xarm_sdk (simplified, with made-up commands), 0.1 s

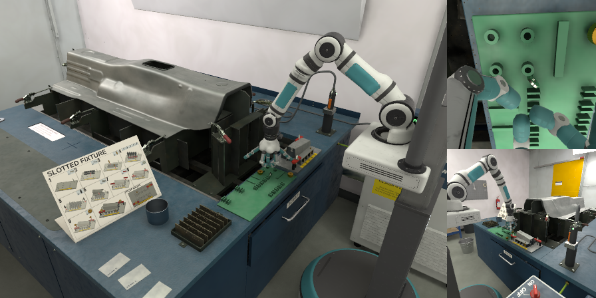R 552 91 74, 0 0 -100, -56 83 0, 16, tips 0 -16 132, 113 -37 129, 9 13 133, -9 13 133, -112 -37 130. Base. Camera -166 1357 996, 54 -68 -50, -78 -62 0
arm.set_servo_cartesian([552.3, 91.2, 73.8, -179.9, 0.2, -145.7])
arm.set_gripper_position(84)
arm.move_thumb(0.0, -15.5, 132.4)
arm.move_index(113.4, -36.7, 128.7)
arm.move_middle(9.5, 13.2, 132.8)
arm.move_ring(-9.3, 12.7, 132.7)
arm.move_little(-112.3, -36.8, 129.5)
base.move(0.0, 0.0, 0.0)

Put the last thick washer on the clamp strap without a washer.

arm.set_servo_cartesian([551.1, 91.8, 73.8, -180.5, 0.5, -171.2])
arm.set_gripper_position(85)
arm.move_thumb(0.0, -15.9, 132.6)
arm.move_index(113.3, -36.6, 128.9)
arm.move_middle(9.4, 13.0, 132.9)
arm.move_ring(-9.2, 12.7, 132.8)
arm.move_little(-112.5, -36.9, 129.4)
